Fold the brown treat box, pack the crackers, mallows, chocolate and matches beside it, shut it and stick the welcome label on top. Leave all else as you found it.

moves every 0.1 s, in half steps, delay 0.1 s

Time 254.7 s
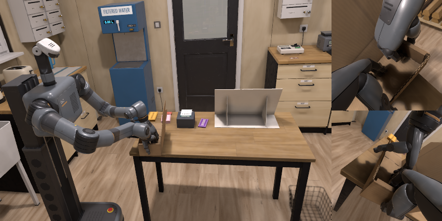C526 R455725571501600495524504597007t515533622i524556622m506558623r486560621e405643481 L450722599464593512411462524096t518509622i529394623m506393624r482393621e378689654

R500522497531500500500t503509498m500500501r500498499 Lm499492500
R500524497530502499500 Lt499498501m499492501
R500524497526502501500i500501500 Lt499499500m499492500
R501520498516502503500r500498500 Lm499492501
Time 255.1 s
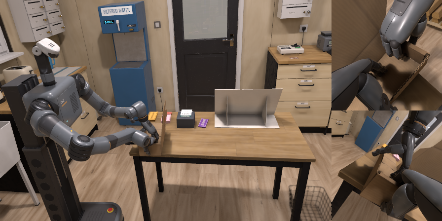C526 R455726571503599516524484596007t516534622i524556623m506559624r486561621e400648476 L450722599464593512411462524096t518508623i529394623m506393624r482393621e378689654

Lm499491500
Lm499491500
R500516503r500496499 Lm499491500
Rt502507498 Lm499491500
Lm499491500
Lm499491500
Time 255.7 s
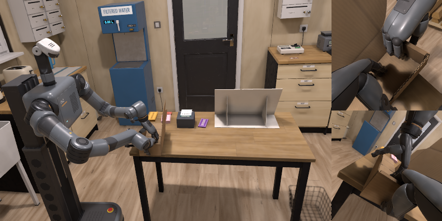C526 R455726570503598520524479595007t516534622i524557623m506559624r486562622e399650474 L450722599464593512411462524096t517508622i529394623m506393625r482393621e378689654

Lm499491500
R500516503 Lm499491500
R500522503 Lm499491500
R500528503 Lm499491500
R500530503m500499499 Lm499490500
R500528503 Lm499490500
R500530503 Lm499490499
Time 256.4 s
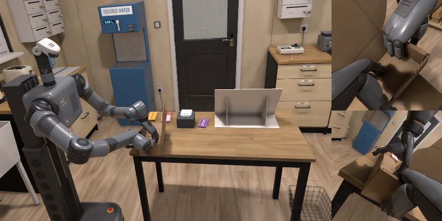C526 R455728570503598520524479595007t516534622i524557623m506559624r486561622e398651475 L450722599464593512411462524096t517508622i529394623m506393625r482393621e378689654

R499534502 Lm499490499
R500536500t502509498 Lm499491499
R500538500m500500501 Lm499491500
R500540500 L494540501m499492500
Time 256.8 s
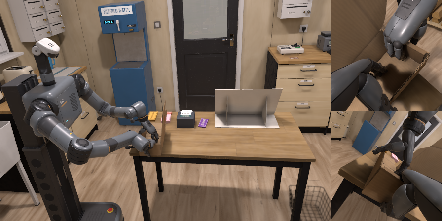C526 R455729571504598521524479595008t516533622i524557622m506558623r486560621e398652476 L450722599464593512410462524096t517508622i529394623m506392624r482393621e378689654

R500542500 Lm499493500
Lm499493500
R498544499 Lm499493500
Lm499493500
Lm499493501
Lt501500500m499494501
Lm499494501
Lm499494500
Lm499494501
Lm499494501
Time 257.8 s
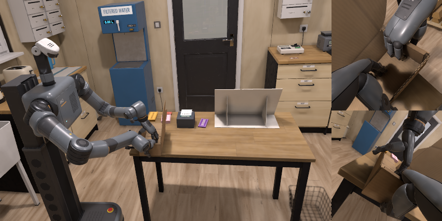C526 R455729571504598521524478595008t516533623i524556622m506558622r486560621e398652476 L450722599464593512410463524096t518508622i529394623m506392624r482393621e378689654

Lt499499500m499494501
Lm499494501
Lm499494500
Lm499494500
Lm499494500
Lm499495501
Lm499495501
Lm499495501
Lm499495501
Lm499495501
Lm499495501
Lm499496501
Lm499496501
Lm499496501
Lm499496502
Lm499496502
Lm499496502
Lm499496501
Lm499496501
Lm499496501
Lm499496501
Lm499496501
Lm499496500
Lm499496500
Lm499496500
Lm499497501
Lm499497502
L494540501m499497502
Lm499497502
Lm499497502
Lm499497502
Lm499497502
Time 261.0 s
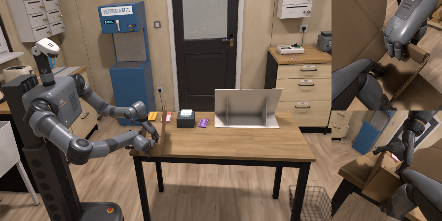C526 R455729571504598521524478595008t516533623i524556622m506558622r486560621e398652476 L450722599465593512410463524096t518508622i529394623m506393625r482393621e378689654

L492542501m499496501
Lm499496501
Lm499496501
Lm499496501
Lm499496501
Lm499496502
Lt499499501m499497502
Lm499497502
Lm499496501
Lm499496501
Lt500498500m499496501
Lt500499500m499497502
